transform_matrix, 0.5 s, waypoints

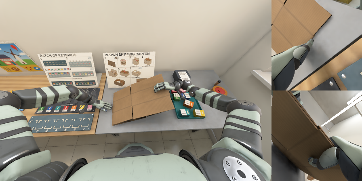R 473 -174 165, -4 79 -61, -4 60 80, 19, tips 13 25 103, 18 56 105, 3 58 105, -11 55 102. L 443 254 11, -4 25 -97, -12 96 25, 26, tips 46 -87 62, 22 -121 81, 3 -132 83, -15 -121 82. Base. Head -4 54. Camera 128 -5 668, 59 -4 -81, -7 -100 0
right matrix: -0.998 -0.036 -0.042 0.473 -0.055 0.605 0.794 -0.174 -0.003 0.796 -0.606 0.165; gripper: 0.019; thumb: 0.013 0.025 0.103; index: 0.018 0.056 0.105; middle: 0.003 0.058 0.105; ring: -0.011 0.055 0.102
left matrix: -0.992 -0.119 -0.044 0.443 -0.126 0.961 0.247 0.254 0.013 0.250 -0.968 0.011; gripper: 0.026; thumb: 0.046 -0.087 0.062; index: 0.022 -0.121 0.081; middle: 0.003 -0.132 0.083; ring: -0.015 -0.121 0.082
base: 0.000 0.000 0.000
head: -0.069 0.935

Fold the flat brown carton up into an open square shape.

right matrix: -0.998 -0.035 -0.044 0.473 -0.056 0.612 0.789 -0.169 -0.001 0.790 -0.613 0.162; gripper: 0.020; thumb: 0.013 0.025 0.104; index: 0.018 0.057 0.105; middle: 0.003 0.058 0.106; ring: -0.011 0.056 0.102
left matrix: -0.993 -0.114 -0.043 0.443 -0.121 0.963 0.243 0.252 0.014 0.246 -0.969 0.011; gripper: 0.028; index: 0.022 -0.121 0.082; middle: 0.005 -0.134 0.076
